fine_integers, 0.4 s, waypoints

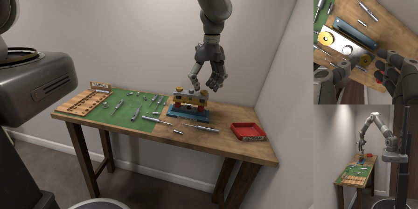R 472 -454 984, 2 -4 -100, 41 -91 5, 45, tips 0 -35 176, 30 33 178, 0 33 178, -30 33 178. Base. Camera -189 -354 1254, 85 14 -51, 18 -98 2
47171,-45354,98415,30251,6516,182,4513,0,-3527,17585,3034,3315,17762,0,3316,17763,-3034,3318,17763,0,0,0

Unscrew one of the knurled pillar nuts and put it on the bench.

47217,-45429,96824,30237,6497,245,2216,0,-2328,17585,3034,2215,17762,0,2216,17762,-3034,2218,17763,-6,0,3
